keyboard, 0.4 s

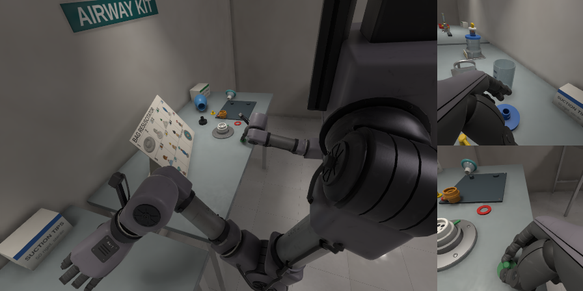R 58 628 883, -55 81 21, 57 18 80, 0, tips 14 35 124, 21 56 125, 5 43 71, -11 40 63, -27 37 57. L -323 411 221, -54 74 40, 60 0 80, 96, tips 15 12 123, 26 -105 124, 5 -106 125, -16 -106 122, -40 -102 103. Base. Camera 654, -7 60 80, 99 12 0

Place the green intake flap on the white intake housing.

R> a22 r50 w27 q4 thumb 0 1 -1 index 0 -2 -1 middle 0 0 -4 ring 0 0 -3 little 0 1 -3
